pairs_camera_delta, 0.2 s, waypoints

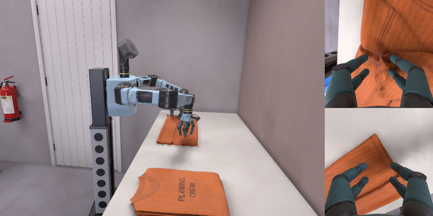R 151 160 1314, -5 97 23, -66 14 -74, 49, tips 18 -33 131, 19 32 131, -19 33 131, -19 -33 131. L 111 72 1790, -34 93 14, 90 28 33, 46, tips 18 31 131, 19 -31 131, -19 -30 131, -19 31 131. Base. Camera 544, 1 -97 -24

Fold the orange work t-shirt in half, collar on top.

R: position x=+22 y=+5 z=+1 rotation rx=+0.9 ry=-15.4 rz=-4.7 grip=+1 thumb thumb_x=+0 thumb_y=+0 thumb_z=+0 index index_x=+0 index_y=+0 index_z=+0 middle middle_x=+0 middle_y=+0 middle_z=+0 ring ring_x=+0 ring_y=+0 ring_z=+0 | L: position x=-36 y=-1 z=-11 rotation rx=+0.0 ry=-0.2 rz=-0.1 grip=+1 thumb thumb_x=+0 thumb_y=+0 thumb_z=+0 index index_x=+0 index_y=+0 index_z=+0 middle middle_x=+0 middle_y=+0 middle_z=+0 | base forward=+0 left=+0 turn_left=+0.0
